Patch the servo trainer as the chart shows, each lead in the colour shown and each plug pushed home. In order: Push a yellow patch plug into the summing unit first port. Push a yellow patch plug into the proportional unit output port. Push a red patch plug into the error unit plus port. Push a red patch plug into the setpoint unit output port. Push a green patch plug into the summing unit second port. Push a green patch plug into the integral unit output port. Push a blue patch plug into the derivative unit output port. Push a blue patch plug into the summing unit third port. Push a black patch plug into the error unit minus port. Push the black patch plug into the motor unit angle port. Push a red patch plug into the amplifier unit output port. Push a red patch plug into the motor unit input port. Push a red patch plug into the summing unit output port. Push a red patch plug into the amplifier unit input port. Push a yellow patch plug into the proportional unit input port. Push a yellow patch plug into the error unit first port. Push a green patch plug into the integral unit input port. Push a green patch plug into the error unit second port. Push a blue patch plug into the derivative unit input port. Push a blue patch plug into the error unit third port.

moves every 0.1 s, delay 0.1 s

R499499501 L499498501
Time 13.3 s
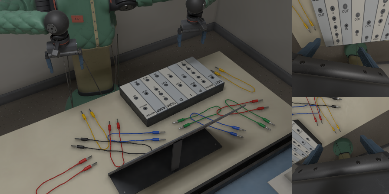C544 R422701501500600500402500479110e302664538 L558722578500600500402500479110e604695692

hold
L498499501
R498499501e504500497 Le500494496
Re503499496 Le500492497
Re504498496 L499498501e500491497
Re504497496 Le500491497
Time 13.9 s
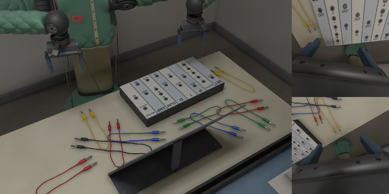C544 R422700501500600500402500479110e302663538 L558722578500600500402500479110e604694692

Re504496496 Le500490497
Re503495495 Le500488498
Re503495495 L499499501e500486498
Re503493495 Le500485498
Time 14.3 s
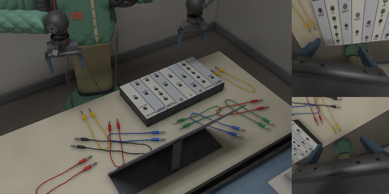C544 R422701501500600500402500479110e301660538 L558722578500600500402500479110e604691693

Re503493495 Le500485497
Re504492495 Le500483497
R499500501e504492495 Le500482497
Re504492495 Le500483497
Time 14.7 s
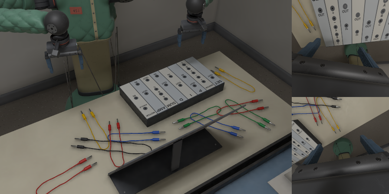C544 R422701501500600500402500479110e300656537 L558722578500600500402500479110e605685694

Re504492495 Le500482497
Re504493495 Le500482497
Re504494495 Le500483496
Re504493495 Le500483496
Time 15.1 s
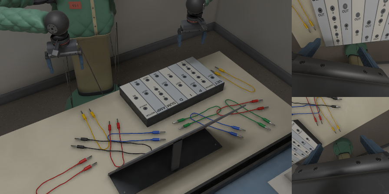C544 R422701501500600500402500479110e300651536 L558722578500600500402500479110e605679695

Re504492495 Le500481495
Re504492495 Le500479495
Re504492495 Le500479495
Re504491495 Le501479494
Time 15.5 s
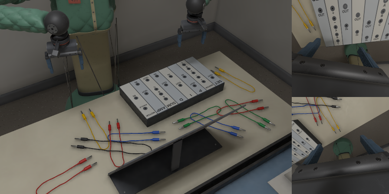C544 R422701501500600500402500479110e300647535 L558722578500600500402500479110e605673696

Re504490495 Le501477494
Re505490495 Le501476494
Re505491495 Le501476493
Re505490495 Le501475492
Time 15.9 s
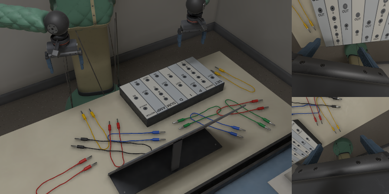C544 R422701501500600500402500479110e299642534 L558722578500600500402500479110e605665696

Re505490495 Le501474492
Re505491496 Le501476492
R498498501e505493496 Le501479491
Re505495496 L499497501e501482491
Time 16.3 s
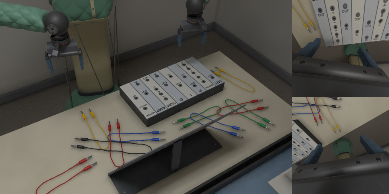C544 R422701501500600500402500479110e299636533 L558722578500600500402500479110e605656695

Re506495496 Le501482491
Re506497497 Le501484491
Re506497497 Le501486491
R499497501e506498497 Le501488491
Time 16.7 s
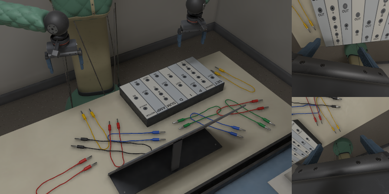C544 R422701501500600500402500479110e299633533 L558722578500600500402500479110e605650695

Re506498497 Le501488491
Re505500497 Le501491491
hold
hold
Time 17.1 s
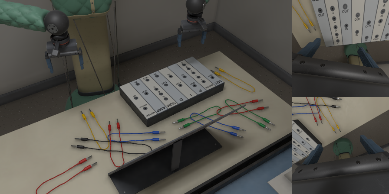C544 R422701501500600500402500479110e300631532 L558722578500600500402500479110e605648694

hold
hold
R502511501502499500460
R505526502505498501460
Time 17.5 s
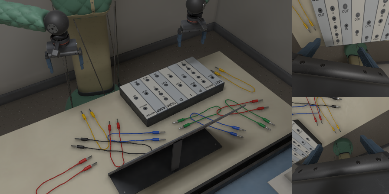C544 R422701501500600500402500479110e299631532 L558722578500600500402500479110e605648694

R508539502511495503460
R511546502516492504460
R512551503518491506460e542533484
R512553503519491507478e547535485
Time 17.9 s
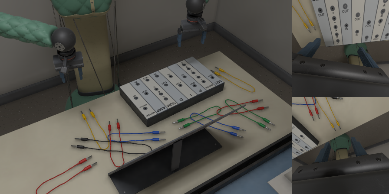C544 R426717502495599516404500471052e308642528 L558722578500600500402500479110e605647694

R513554504520491507500e551540487
R513554504519491508500e556543489 Le501494492
R513552503518491509500e560544493
R514551504517491509500e565545496
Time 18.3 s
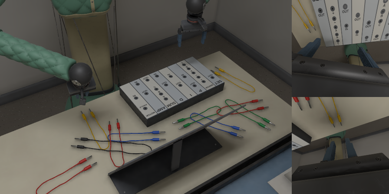C544 R432741503481588543409500458030e328657522 L558722578500600500402500479110e605647694

R518544504515492508500e566540500
R518536505512493507500
R510529507508495505500
R502523508503498502500
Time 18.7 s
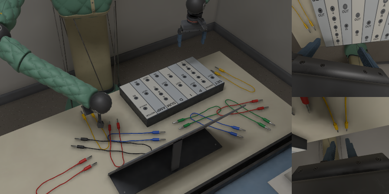C544 R439760504466574558414500449030e352674522 L558722578500600500402500479110e605648694

R497513506
hold
R499498501
hold
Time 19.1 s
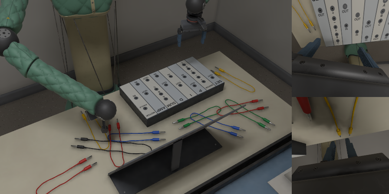C544 R440768506462570561416501446030e355679523 L558722578500600500402500479110e605647694

R500499501500500501500
hold
R497503503
R494511508
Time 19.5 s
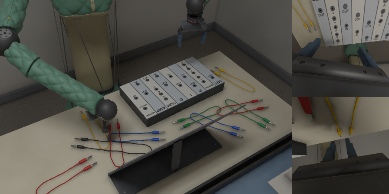C544 R441768506461569561416500446030e356679523 L558722578500600500402500479110e605647694

R492516511500501500500
R492517511
R494515510500501500500
R495512509 L499498501
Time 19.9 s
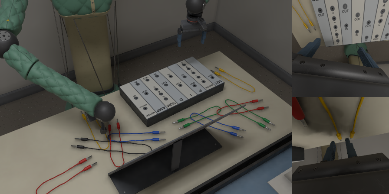C544 R438775510462569561415500447030e354682524 L558722578500600500402500479110e605647694

R495508507
R496505505
R498502502
hold
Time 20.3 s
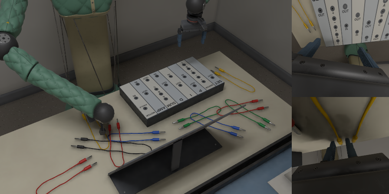C544 R437779513462569561415500447030e352685524 L558722578500600500402500479110e605647694

R499499501
R499499501500501500470
hold
hold
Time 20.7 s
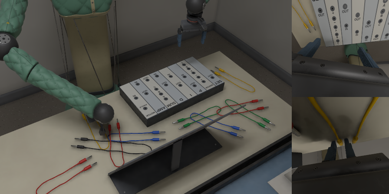C544 R437780513462569562415500448014e352686525 L558722578500600500402500479110e605647694

hold
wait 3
R498498501e510500500
R498497502
R498497501
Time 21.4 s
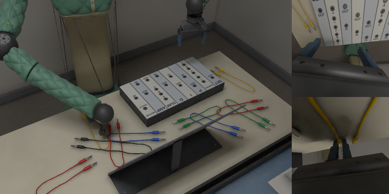C544 R437780513462569562414499448012e352685524 L558722578500600500402500479110e605647694

hold
hold
hold
R500487502
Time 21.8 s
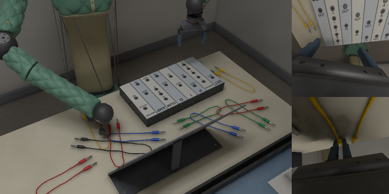C544 R436780513462569562414500448012e352684524 L558722578500600500402500479110e605647694

R501473502499499499500
R504462501494499496500
R509455502490500493500
R514450503485500491500
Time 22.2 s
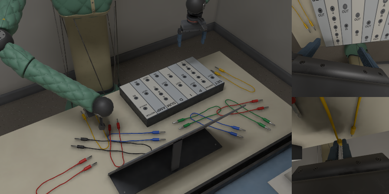C544 R438770513463573558415500447012e348678523 L558722578500600500402500479110e605647694

R521448504481500488500e489460495
R533454504480500487500
R544463504480500487500
R551475503480500487500
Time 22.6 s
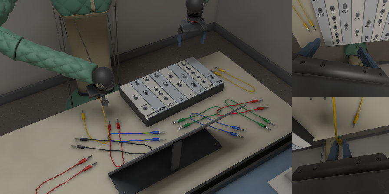C544 R448749515477590536415499447012e342661521 L558722578500600500402500479110e605647695

R555482502480499487500
R555490502481499487500
R556494502480500487500
R556496501479500487500e539495502 Le501495494
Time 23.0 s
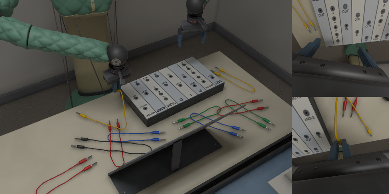C544 R472741515495600507415499447012e352654520 L558722578500600500402500479110e605647694

R558498502479499486500e542497503 Le500495493
R557499503480499486500
R557500504479500486500
R557499506479500486500
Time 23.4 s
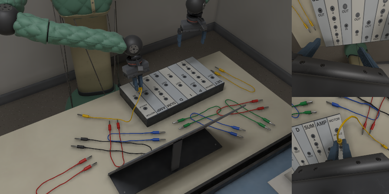C544 R494741516512597481416499446012e368652521 L558722578500600500402500479110e605647694

R556502511479499487500
R545504519481499488500
R533509527483500488500
R516517525488500491500
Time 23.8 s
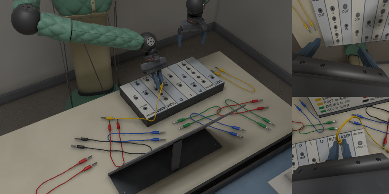C544 R521742520531581451416499446012e387654525 L558722578500600500402500479110e605647694

R502524516493500496500
R497523507
R498518503
R499508501
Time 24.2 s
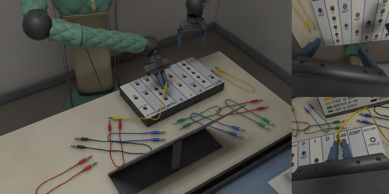C544 R526751528537572441416500446012e393663527 L558722578500600500402500479110e605647694

hold
R499498502
hold
hold
